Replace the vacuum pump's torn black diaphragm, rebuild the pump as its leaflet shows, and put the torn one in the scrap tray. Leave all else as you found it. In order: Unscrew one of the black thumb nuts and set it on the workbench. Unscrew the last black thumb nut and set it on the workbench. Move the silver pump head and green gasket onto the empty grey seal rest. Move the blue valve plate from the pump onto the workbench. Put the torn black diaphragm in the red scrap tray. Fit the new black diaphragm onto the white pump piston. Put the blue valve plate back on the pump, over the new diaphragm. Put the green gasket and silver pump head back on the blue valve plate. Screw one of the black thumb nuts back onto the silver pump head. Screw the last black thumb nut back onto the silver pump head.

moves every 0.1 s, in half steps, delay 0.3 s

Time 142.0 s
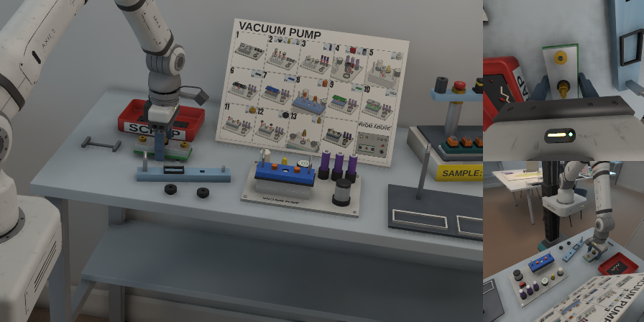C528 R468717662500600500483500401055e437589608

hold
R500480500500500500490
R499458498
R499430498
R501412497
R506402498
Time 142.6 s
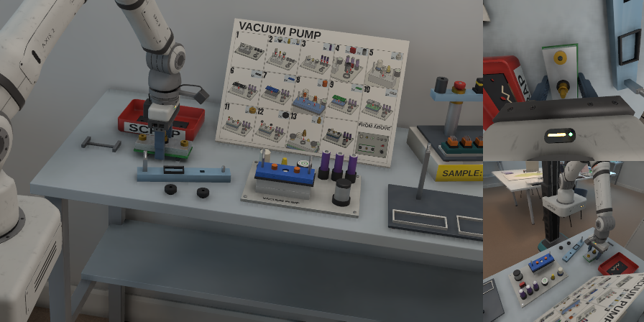C528 R468715662500600500483500401055e437588607

R514404492
R538422478
R564444462
R582472453
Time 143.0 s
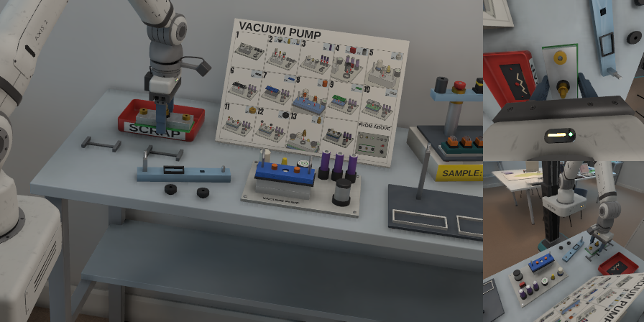C528 R470695661500600500483500401055e433577598

R590490450
R591498449
R593498448
R591498449
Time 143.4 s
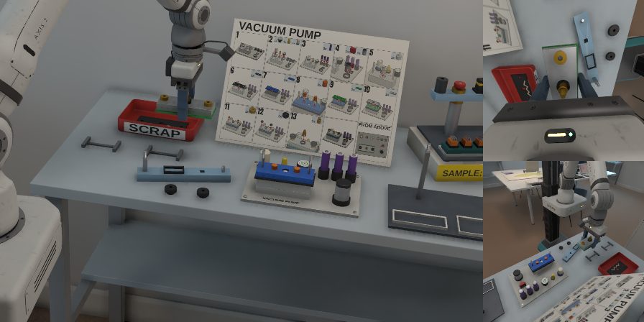C528 R485688652499600500483500401055e439575592

R591498447
R591498449
R591496449
R591496447
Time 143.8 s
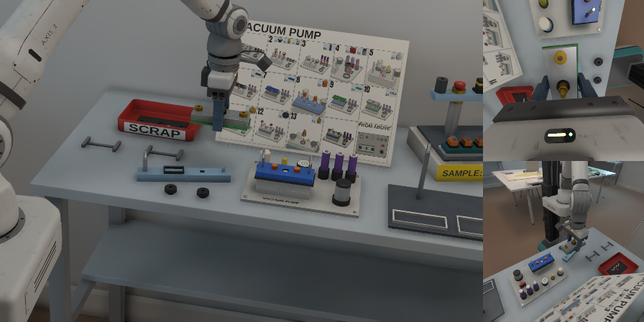C528 R504688642499600500483500401055e449578587

R589498448
R578498454
R567498463
R549502473
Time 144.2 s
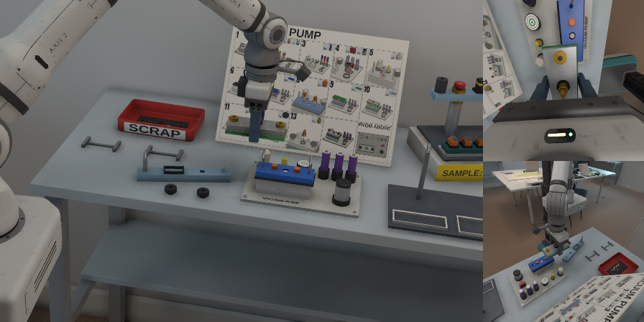C528 R524688631499600500483500401055e459583582

R534510482
R517518489
R507522495
R502514499
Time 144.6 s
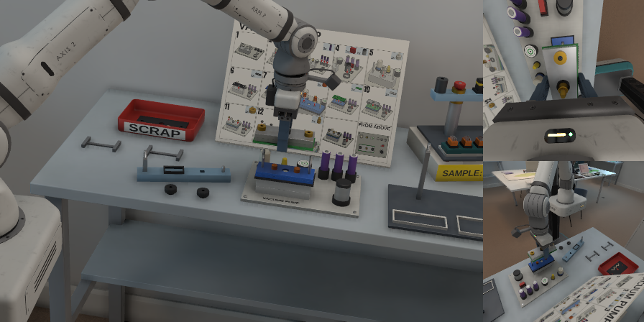C528 R535689625499600500483500401055e465587580

R500504500
hold
hold
hold
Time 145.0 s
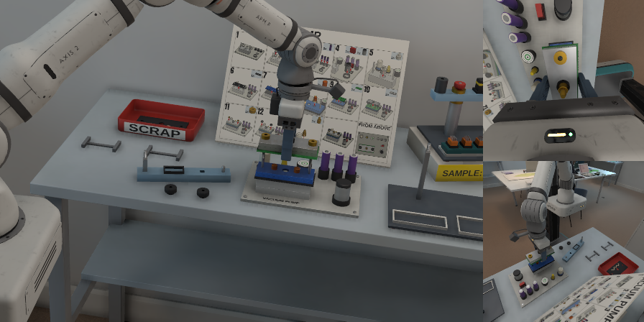C528 R536693624500600500483500401055e466589580

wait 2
R499500498
R499506498
R499510498
R500512500
R500514500
R500520500
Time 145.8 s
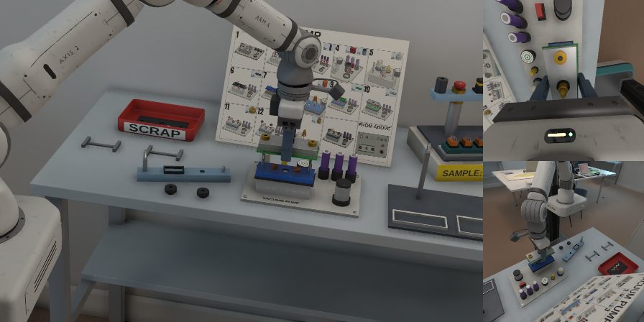C528 R536693624500600500483500401055e466589580

R500526500
R500528500
R500526500
R500520500
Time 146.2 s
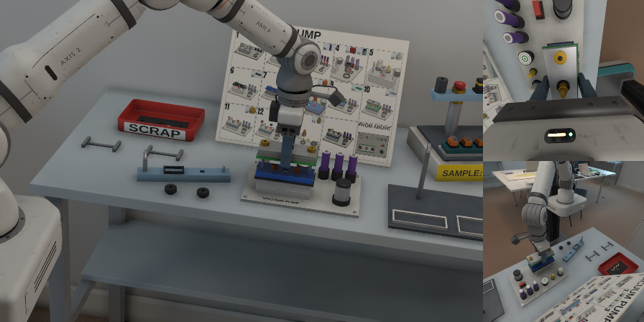C528 R536698624500600500483500401055e468592581

R500516500
R499512498
R499508498
hold
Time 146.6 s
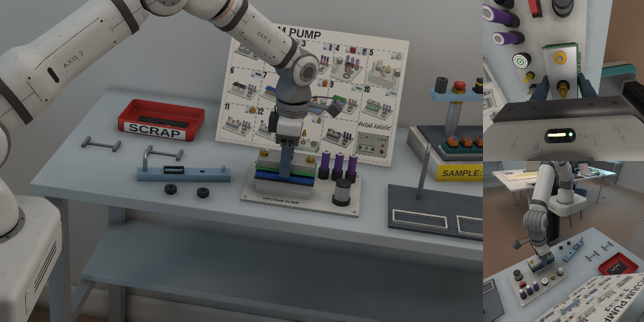C528 R536704624500600500483500401055e469594582

hold
R500498500
hold
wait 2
R500500500500500500515
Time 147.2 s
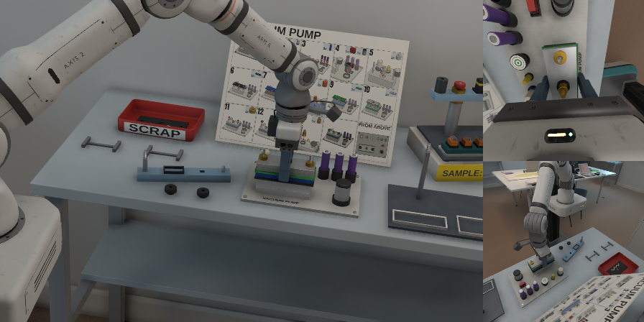C528 R536705624500600500483500401055e469595582

hold
hold
hold
hold
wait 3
